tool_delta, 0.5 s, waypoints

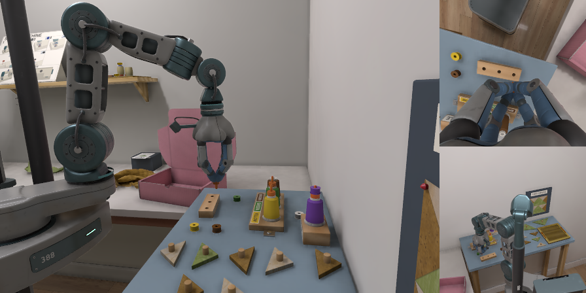R -21 223 735, 1 100 0, 65 -1 76, 0, tips 0 -8 157, 9 0 157, 0 10 158, -8 0 157. Base. Camera 301, -1 20 98, 100 5 0

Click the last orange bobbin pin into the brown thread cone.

R411560465500500500500t500519488i472500480m500469478r527500480 B500500500
